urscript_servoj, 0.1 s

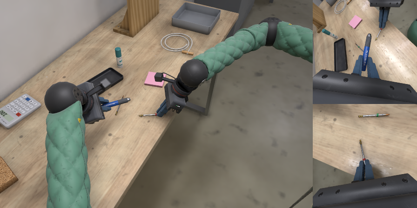R joints 75 29 -80 116 58 -77 -135, 708 91 15, 37 33 -87, 67 -75 0, 4. L joints 64 54 -52 101 -77 76 -87, 812 246 118, 12 -65 -75, -74 44 -50, 15. Torso joints 560. Camera 338 586 735, 42 -53 -74, -79 -62 0
servoj([1.3030, 0.5010, -1.3885, 2.0297, 1.0113, -1.3404, -2.3634]) # right
rq_move(245) # right
servoj([1.1243, 0.9343, -0.9132, 1.7666, -1.3517, 1.3192, -1.5258]) # left
rq_move(221) # left
set_torso([0.560])

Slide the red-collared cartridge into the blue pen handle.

servoj([1.3081, 0.5028, -1.3806, 2.0286, 1.0307, -1.3377, -2.3745]) # right
rq_move(255) # right
servoj([1.1240, 0.9351, -0.9130, 1.7670, -1.3513, 1.3189, -1.5254]) # left
rq_move(255) # left
